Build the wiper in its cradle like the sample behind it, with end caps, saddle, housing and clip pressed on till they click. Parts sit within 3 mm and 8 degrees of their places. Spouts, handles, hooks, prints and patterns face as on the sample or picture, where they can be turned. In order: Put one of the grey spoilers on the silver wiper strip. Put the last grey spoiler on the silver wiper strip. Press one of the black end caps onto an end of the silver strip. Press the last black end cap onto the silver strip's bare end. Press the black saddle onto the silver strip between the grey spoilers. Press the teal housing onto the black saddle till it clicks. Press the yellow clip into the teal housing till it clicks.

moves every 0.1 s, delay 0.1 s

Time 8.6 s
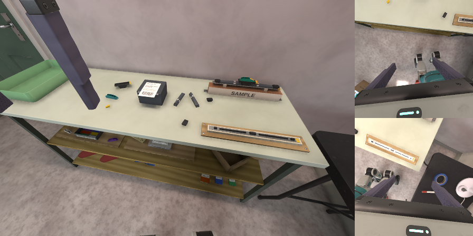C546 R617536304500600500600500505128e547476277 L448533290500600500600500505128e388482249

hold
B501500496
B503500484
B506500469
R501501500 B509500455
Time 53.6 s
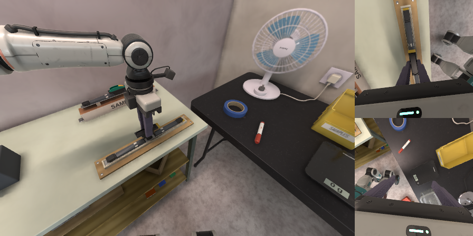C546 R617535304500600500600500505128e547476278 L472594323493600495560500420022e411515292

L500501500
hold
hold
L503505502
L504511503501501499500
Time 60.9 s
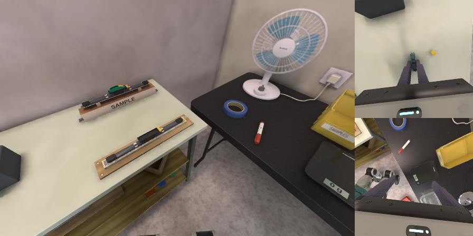C546 R617536304500600500600500505128e547476278 L317606248500600500553501415015e367531192

hold
hold
L500492500
L500482500
L500471500
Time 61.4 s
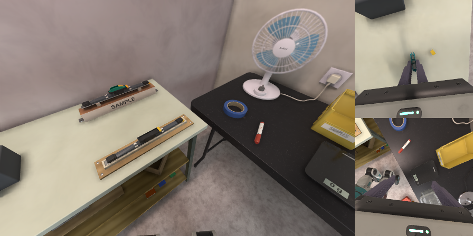C546 R617536304500600500600500505128e547476278 L317603248500600501553501415015e368531191

L502462501
L510455505499499499500e499498503
L521455510e499499503
L536470518e500501500
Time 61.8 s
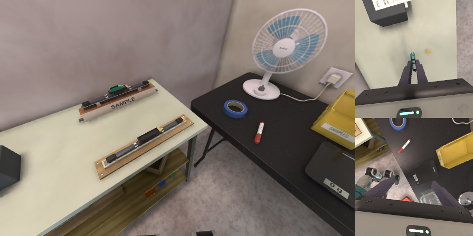C546 R617536304500600500600500505128e547476278 L320585249500600500554500416015e368529191

L549488525500499500500
L555498527
L556501527
L556501528500499498500
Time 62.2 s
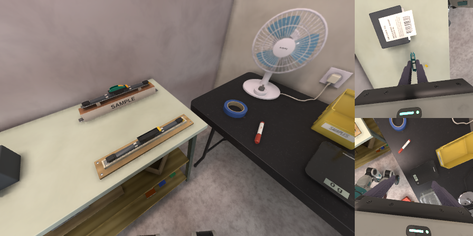C546 R617535304500600500600500505128e547476278 L342580259499600500554501416015e368529191

L556501529
L556501529
L556501528
L556501527500499499500
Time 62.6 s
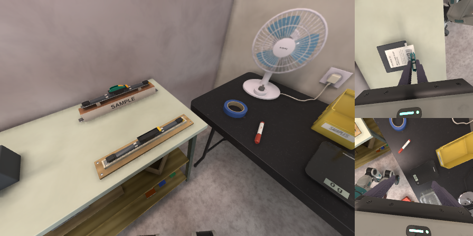C546 R617536304500600500600500505128e547476278 L366580272499600500555500417015e365529197

L556500528
L556500528
L555501527500499499500
L555501527
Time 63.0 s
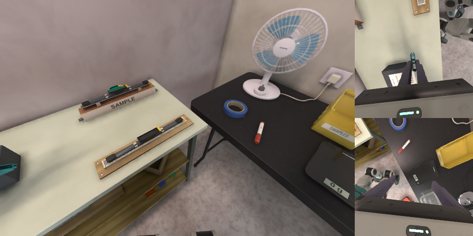C546 R617536304500600500600500505128e547476278 L391580284499600500556500417015e362532215

Re499500500 L554500527e505506558
L554500527501499499500
L554500527
L555500527500499499500
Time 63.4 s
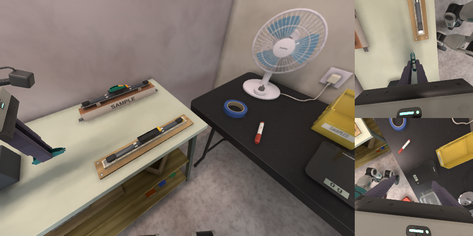C546 R617536304500600500600500505128e547476278 L415580296499600500557500418015e364535242

L555500528e527497558
Re500500500 L555500527e531489551
L554500527501499499500e535482546
L554500528e539485543
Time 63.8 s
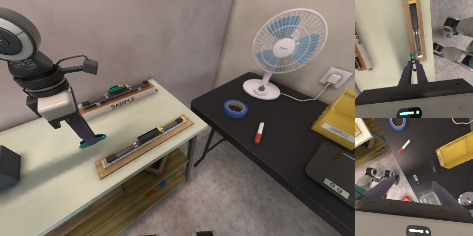C546 R617536304500600500600500505128e547476278 L440580308500600499558500419015e376533268

L554500528501499499500e542493540
L554502527e545495536
L552507525
L538517519
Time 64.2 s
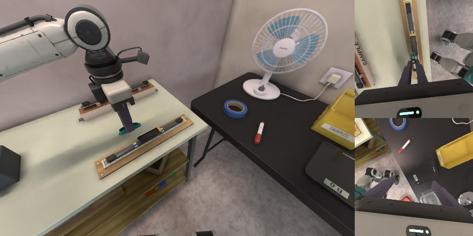C546 R617536304500600500600500505128e547476278 L464581319500600499559500419015e395529286

L522525512501499499500
L510523506501499499500
L503516502
L500508501
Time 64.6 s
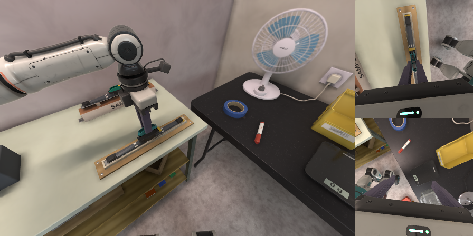C546 R617536304500600500600500505128e547476278 L473590324500600500560500420015e406532292

L499503500
hold
hold
L500504500
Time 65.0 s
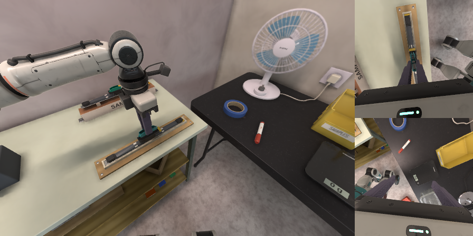C546 R617536304500600500600500505128e547476278 L473591324500600500560500420015e405534292

L499507500
L499508500
L500507500
L500507499
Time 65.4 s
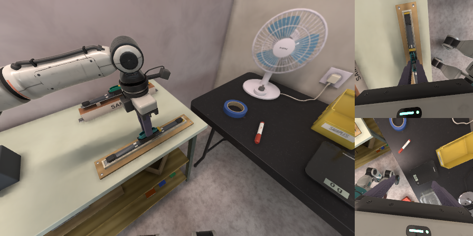C546 R617536304500600500600500505128e547476278 L472594324500600500560500420015e405535292

L500508499
L499510499499500501500
L499513498498500501500
L498514498
